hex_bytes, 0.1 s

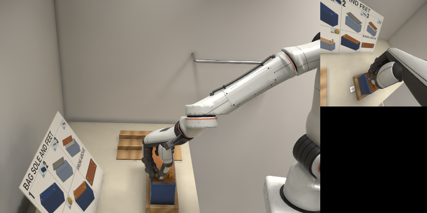R 18 723 965, -1 100 0, -72 -1 69, 6, tips 21 53 176, 34 78 178, 9 82 177, -14 57 93, -30 56 84. Base. Camera 862, 2 45 89, 100 -4 0

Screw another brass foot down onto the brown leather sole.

80A802801801809A64FFF7FD7C181E80881B80B8028188108008047F48038057F4800800800
